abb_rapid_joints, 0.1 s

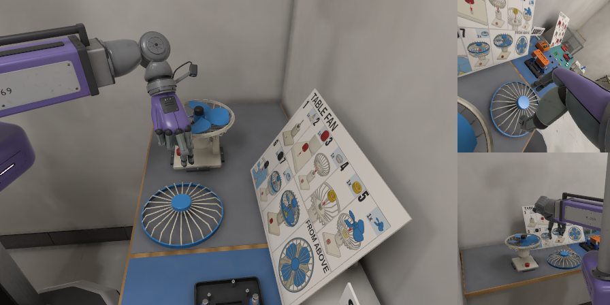R joints -48 91 17 -36 -96 97, 463 298 167, 0 1 -100, 63 -77 -1, 66, tips 15 7 122, 24 88 123, 7 89 123, -8 32 78, -18 32 70. Torso joints 709. Camera 717 -220 596, -21 77 -61, 96 27 1
MoveAbsJ [-48.3,91.0,17.1,-36.4,-95.8,96.9], vmax, fine, tool0;
g_MoveTo 66.3;
Set_thumb [14.9,7.2,121.9];
Set_index [23.9,88.2,123.0];
Set_middle [6.8,88.9,122.9];
Set_ring [-8.4,31.8,78.2];
Set_little [-18.4,31.9,70.3];
Set_torso [709.3];

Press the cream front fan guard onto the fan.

MoveAbsJ [-44.9,88.0,13.4,-35.8,-97.2,103.2], vmax, fine, tool0;
g_MoveTo 66.8;
Set_thumb [15.0,7.7,121.8];
Set_index [23.7,87.4,123.0];
Set_middle [6.8,89.3,122.9];
Set_ring [-8.4,31.5,77.5];
Set_little [-18.2,31.9,70.2];
